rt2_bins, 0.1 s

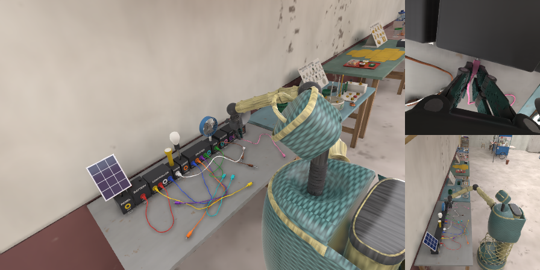R 815 -504 57, -1 -14 -99, 0 -99 14, 12. Base. Camera -154 532 976, 68 -51 -52, -66 -74 -14

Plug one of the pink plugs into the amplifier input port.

0 130 128 128 128 128 128 255 128 128 128
